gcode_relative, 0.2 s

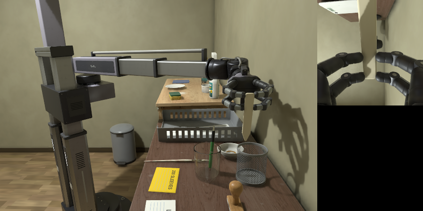R 42 -1054 240, -75 -63 -21, 64 -77 1, 17, tips 18 -17 129, 18 16 129, -18 16 129, -18 -17 129. Camera -482 -1353 402, 59 76 -27, 78 -63 -6

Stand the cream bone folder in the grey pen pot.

G91 G1 X7.8 Y-14.8 Z-7.5 A1.8 B-1.5 C1.3 S2.0
